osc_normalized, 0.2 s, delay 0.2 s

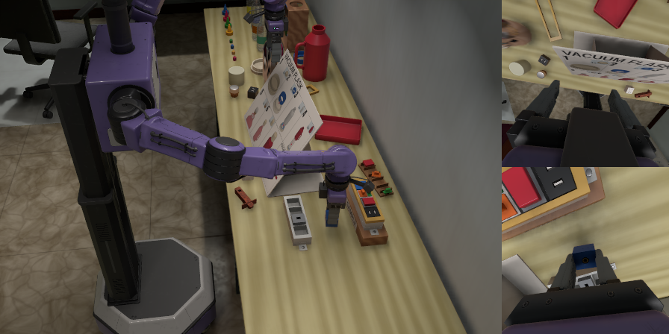R 612 -354 81, 0 0 -100, -17 -99 0, 38. L 518 202 316, 0 0 -100, 0 -100 0, 94. Base. Camera 249 -1343 1185, 9 74 -67, 99 -12 0

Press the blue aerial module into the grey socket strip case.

[-0.048, 0.071, 0.042, -0.006, 0.011, -0.225, 0.41, 0.000, 0.000, 0.000, 0.000, 0.000, 0.000, -1.00, 0.000, 0.000, 0.000]
